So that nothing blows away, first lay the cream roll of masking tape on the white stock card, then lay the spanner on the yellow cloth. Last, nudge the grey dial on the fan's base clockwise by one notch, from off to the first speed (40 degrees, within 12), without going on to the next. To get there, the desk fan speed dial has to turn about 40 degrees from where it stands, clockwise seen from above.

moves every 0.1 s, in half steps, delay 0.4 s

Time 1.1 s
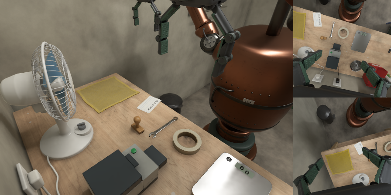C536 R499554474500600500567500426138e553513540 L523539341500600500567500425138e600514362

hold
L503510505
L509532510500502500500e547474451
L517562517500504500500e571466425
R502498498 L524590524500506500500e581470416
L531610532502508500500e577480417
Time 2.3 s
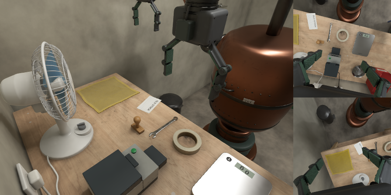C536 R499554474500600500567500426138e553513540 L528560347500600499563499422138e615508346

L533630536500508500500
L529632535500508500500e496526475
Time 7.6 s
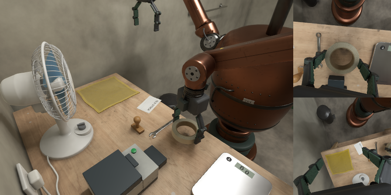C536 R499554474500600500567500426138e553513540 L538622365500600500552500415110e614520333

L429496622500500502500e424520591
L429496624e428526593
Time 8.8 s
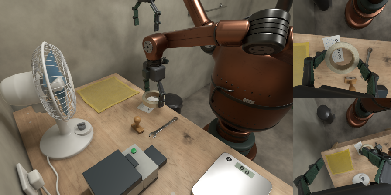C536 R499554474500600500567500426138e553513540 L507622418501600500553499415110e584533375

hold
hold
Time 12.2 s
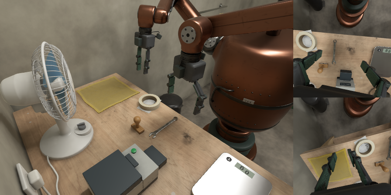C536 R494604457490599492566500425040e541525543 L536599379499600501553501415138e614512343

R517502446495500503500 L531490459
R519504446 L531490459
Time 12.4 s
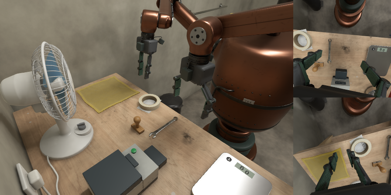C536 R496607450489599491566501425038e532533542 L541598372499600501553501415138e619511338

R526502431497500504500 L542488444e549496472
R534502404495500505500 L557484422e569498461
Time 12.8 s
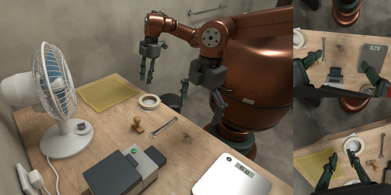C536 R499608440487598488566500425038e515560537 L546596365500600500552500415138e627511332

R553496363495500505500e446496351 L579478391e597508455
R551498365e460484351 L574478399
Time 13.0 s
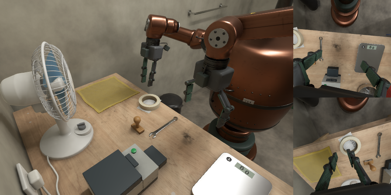C536 R501609435486598487566500425038e510566532 L549595360500600500553500415138e630511330

R549506366e471478357 L562482417
R549516366498500500500e482482355 L549488435
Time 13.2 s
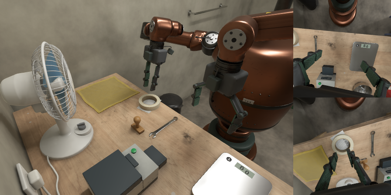C536 R504609424484598486566500425038e504572521 L555594352500600500552500415138e637510326

R544538380e492484377 L531492459
R537560399e496508400
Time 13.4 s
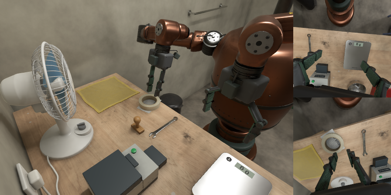C536 R509609413482597485566501425038e498573508 L562592342499600501552501415138e646511322

R526572431
R515570460
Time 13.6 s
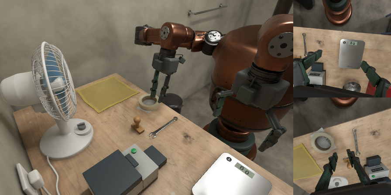C536 R513609401482597485566501425038e495571495 L567590335499600501552501415138e654512319

R507550483
hold
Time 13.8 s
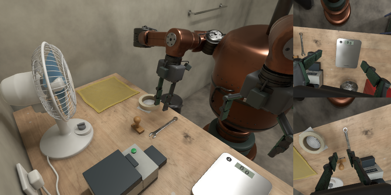C536 R517612391482597485566501425038e494570483 L570590332500600501552501415138e657513317

hold
R500502502
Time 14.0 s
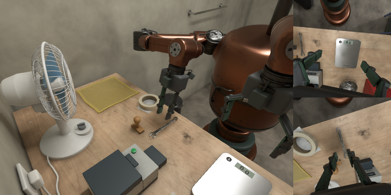C536 R519618385482597485566501425038e494571475 L570590331500600500552500415138e658513317

hold
hold
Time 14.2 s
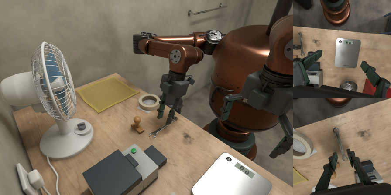C536 R519622383482597485566501425038e494574474 L570590331500600500553500415138e658513317

hold
hold
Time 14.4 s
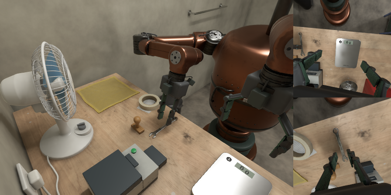C536 R520623384482597484566500425038e494575474 L570590331500600500553500415138e658513317

hold
hold
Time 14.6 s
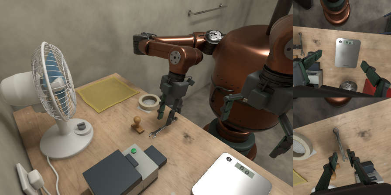C536 R519623384482597484566500425038e494575474 L570590331500600500553500415138e658513317

hold
R500512500
R500526500
R502540500
R502544500
R502538500
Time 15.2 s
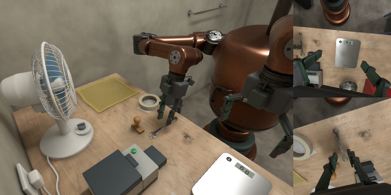C536 R519623384482597484566500425038e494575474 L570590331500600500553500415138e658513317

R502528500
R502516500
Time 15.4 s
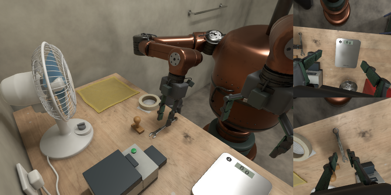C536 R519626384482597484566500425038e494576474 L570590331500600500553500415138e658513317

R502508500
hold
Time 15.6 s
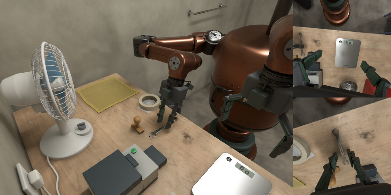C536 R519629384482597484566500425038e494578475 L570590331500600500553500415138e658513317

R500500500500498500462
hold
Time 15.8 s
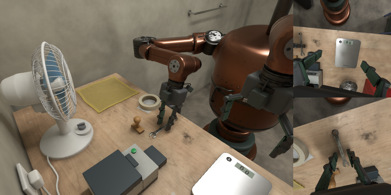C536 R519632384482597484566500425038e494580475 L570590331500600500553500415138e658513317

hold
hold
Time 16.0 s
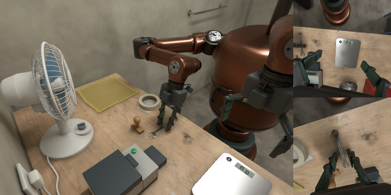C536 R520632384482597484566500425038e494581475 L570590331500600500553500415138e658513317

hold
hold
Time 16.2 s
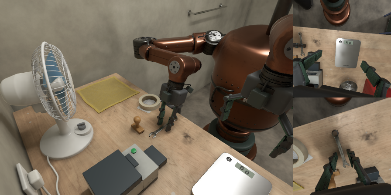C536 R520632384482597484566500425036e494581475 L570590331500600500553500415138e658513317

hold
hold
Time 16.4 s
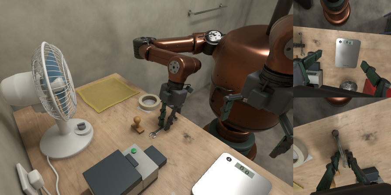C536 R520632384482597484567500425020e494581475 L570590331500600500553500415138e658513317

hold
hold
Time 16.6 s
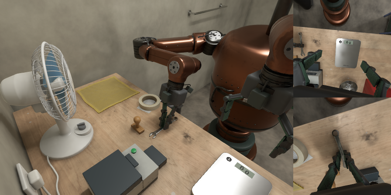C536 R520632384482597484567500425013e494581475 L570590331500600500553500415138e658513317

R500496500
R502482502
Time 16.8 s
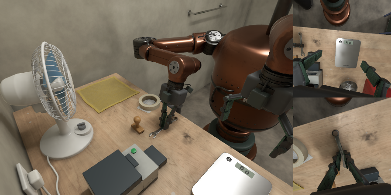C536 R520632384482597484567500425013e494581475 L570590331500600500553500415138e658513317

R501462504
R503442509
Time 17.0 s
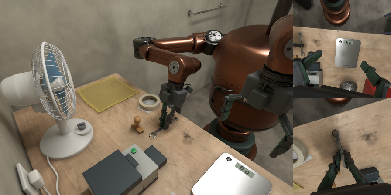C536 R520632384482597484567500425012e494581475 L570590331500600500553500415138e658513317

R506432515
R507438519
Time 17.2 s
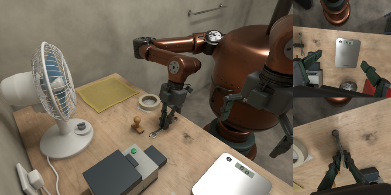C536 R520632384482597484567500425012e494581475 L570590331500600500553500415138e658513317

R507452519
R504474513
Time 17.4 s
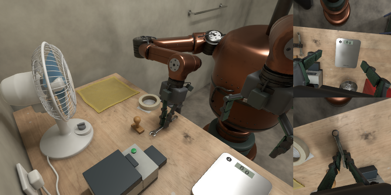C536 R520629384482597484567500425012e494579475 L570590331500600500553500415138e658513317

R501488506
hold
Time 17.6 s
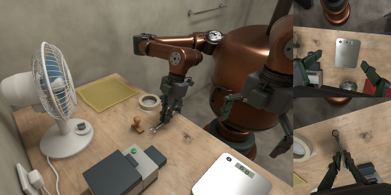C536 R520623385482597484567500425012e494576476 L570590331500600500553500415138e658513317

hold
R496500522500502500500
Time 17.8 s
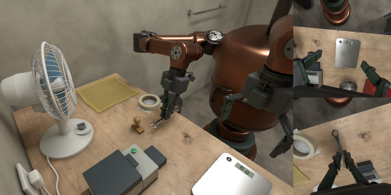C536 R521619387482597484567500425012e494573477 L570590331500600500553500415138e658513317

R489502545500504500500
R467504576500506500500
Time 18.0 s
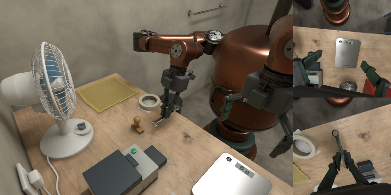C536 R521619387482597484567500425012e494573477 L570590331500600500553500415138e658513317

R444504592500506500500
R423504599500506500500
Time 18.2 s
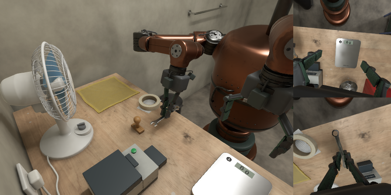C536 R520619387482597484567500425012e494573477 L570590331500600500553500415138e658513317

R409500596500506500500
R398498589502508500500e533464621
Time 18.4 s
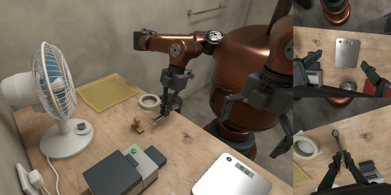C536 R519619391482597484566500425012e494572480 L570590331500600500553500415138e658513317

R393496584502508500500
R390496579502508502500
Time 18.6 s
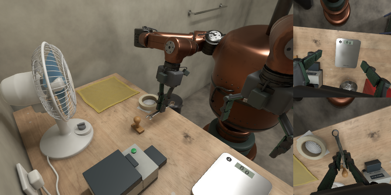C536 R514619399482597484564500423012e495571489 L570590331500600500553500415138e658513317

R388496579500508502500
R386494576500508502500
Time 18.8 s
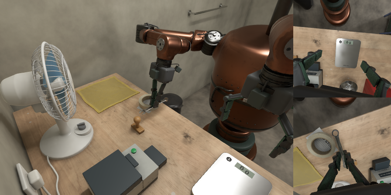C536 R507620407482597484563499422012e497570501 L570590331500600500553500415138e658513317

R384494576500508502500
R384494574502508502500
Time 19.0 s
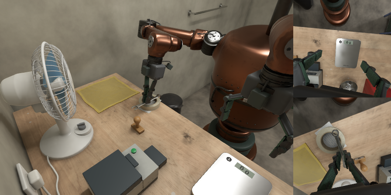C536 R498619414482597485561500421012e500566510 L570590331500600500553500415138e658513317

R384496574502508502500
R384494574
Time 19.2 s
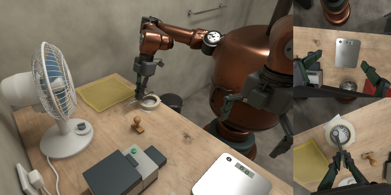C536 R488619421481597486560500420012e503564518 L570590331500600500553500415138e658513317

R385496572500506502500
R387506572500506502500
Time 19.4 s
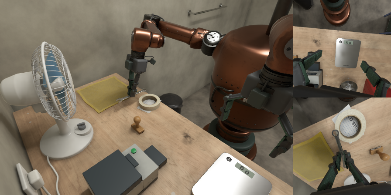C536 R478619427481597486558499418012e506562523 L570590331500600500553500415138e658513317

R395522568500506500500
R418546553
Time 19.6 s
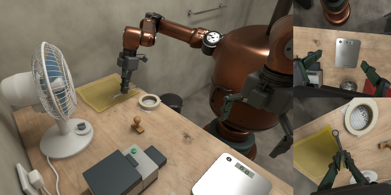C536 R468619433480597487556500417012e508560527 L570590331500600500553500415138e658513317

R445564536
R473564518
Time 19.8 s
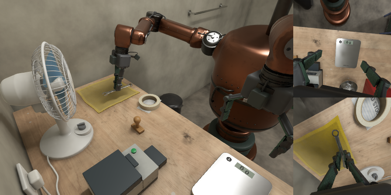C536 R458618439480597487555500416012e509559529 L570590331500600500553500415138e658513317

R491554507500500502522
R500530502
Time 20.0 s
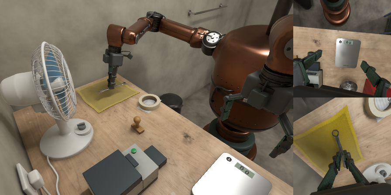C536 R449620445480597487553499415012e510560530 L570590331500600500553500415138e658513317

R502514498
hold
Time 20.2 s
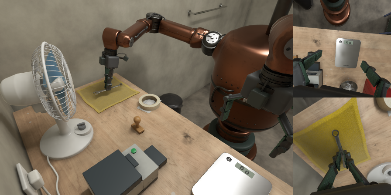C536 R445626448481597487553499415012e510561530 L570590331500600500553500415138e658513317

hold
hold
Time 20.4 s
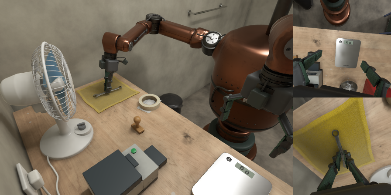C536 R444630448480597487553500415016e510563530 L570590331500600500553500415138e658513317

hold
hold
